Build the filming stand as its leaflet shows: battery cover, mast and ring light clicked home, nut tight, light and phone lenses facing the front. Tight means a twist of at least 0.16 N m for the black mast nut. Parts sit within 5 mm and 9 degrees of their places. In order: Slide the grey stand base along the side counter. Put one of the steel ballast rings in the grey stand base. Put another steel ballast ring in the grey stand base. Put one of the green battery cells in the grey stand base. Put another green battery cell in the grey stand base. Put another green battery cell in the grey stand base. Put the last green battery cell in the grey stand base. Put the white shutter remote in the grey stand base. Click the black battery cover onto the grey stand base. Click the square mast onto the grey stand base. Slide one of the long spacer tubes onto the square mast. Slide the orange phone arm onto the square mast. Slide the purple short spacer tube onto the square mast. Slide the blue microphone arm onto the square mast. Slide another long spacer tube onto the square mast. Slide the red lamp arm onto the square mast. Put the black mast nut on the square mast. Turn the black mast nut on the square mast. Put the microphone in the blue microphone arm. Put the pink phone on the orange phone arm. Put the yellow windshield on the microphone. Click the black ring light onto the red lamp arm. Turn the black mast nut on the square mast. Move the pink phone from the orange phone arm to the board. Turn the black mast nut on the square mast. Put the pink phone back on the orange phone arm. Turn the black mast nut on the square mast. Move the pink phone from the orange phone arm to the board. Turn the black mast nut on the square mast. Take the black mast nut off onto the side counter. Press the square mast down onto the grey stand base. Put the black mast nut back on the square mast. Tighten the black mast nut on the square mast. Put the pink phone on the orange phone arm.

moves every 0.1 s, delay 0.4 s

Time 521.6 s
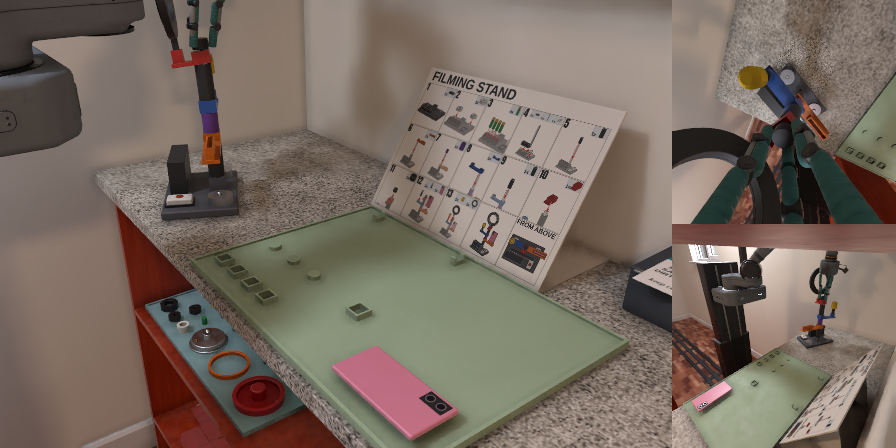C525 R432544554483598497589517543032e434455499

R499500500499462502500
R499500500499470501500
R499500500499478501510
R499500500499488501506
hold
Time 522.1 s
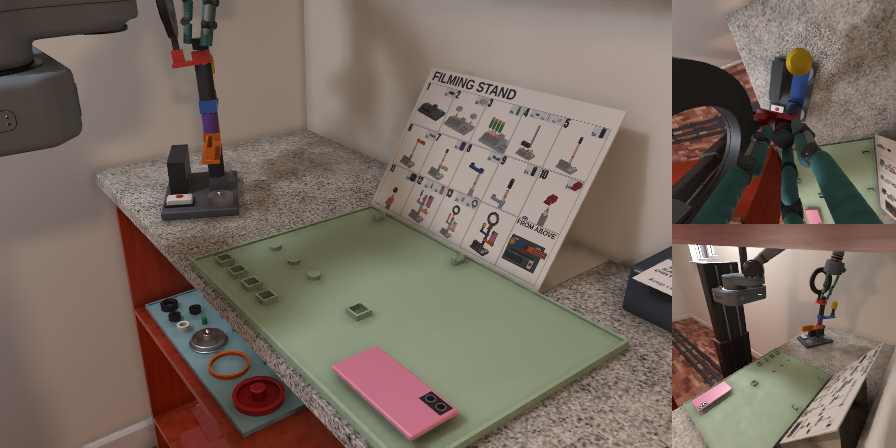C525 R432544554488598483536520591032e431462509

hold
R501500499501502500500
R501500499501513500500
R500500500501525499500
R501500500501537499500
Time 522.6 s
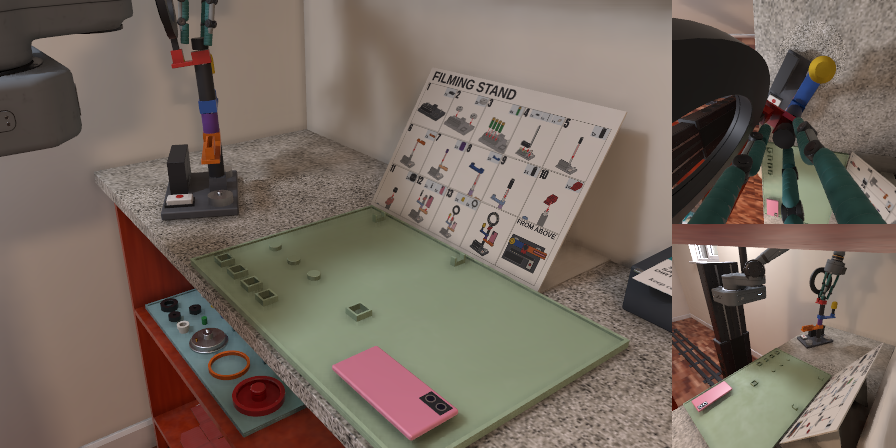C525 R432544554491598480516521596038e429463512

R500500500502545499500
R501500499502549498500
R500499498502550498500
R500499499503551499500e505484474
R500499500503549499500
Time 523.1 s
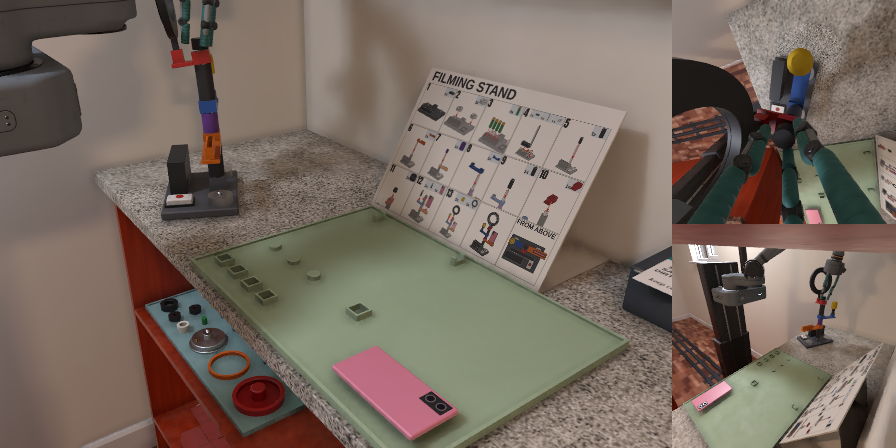C525 R432544554484598488563519575038e433459506

R500499499502542499500
R499500499501532499485
R499500500500518500500
hold
hold
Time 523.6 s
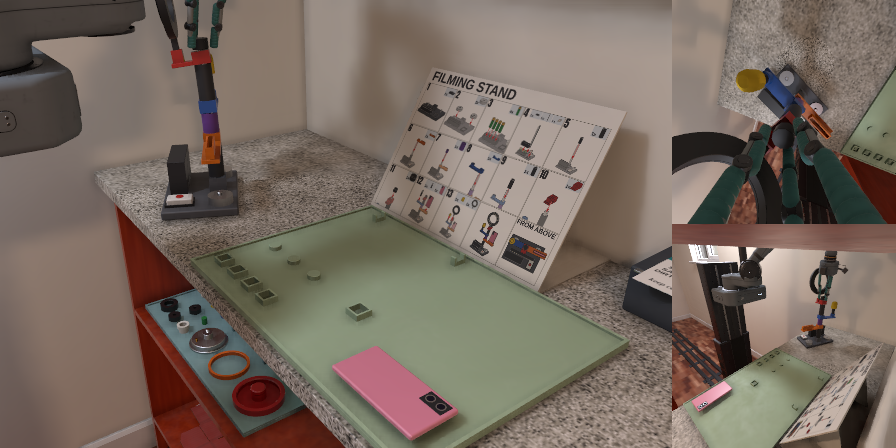C525 R432544553485599507599515499038e434451494

hold
hold
R499500501500499500500
R499500501500494500500
R500499500500487501500
